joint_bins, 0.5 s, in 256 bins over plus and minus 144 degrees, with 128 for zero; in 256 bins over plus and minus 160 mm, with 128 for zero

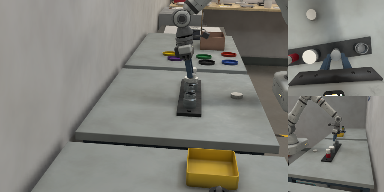R joints -12 32 104 4 56 -167, 530 111 117, -21 1 -98, 7 100 0, 33. Torso joints 543. Base. Camera 513 1770 539, 12 -95 -30, -99 -13 2

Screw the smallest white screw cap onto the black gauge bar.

128 129 129 128 126 128 65 128 128 128 128
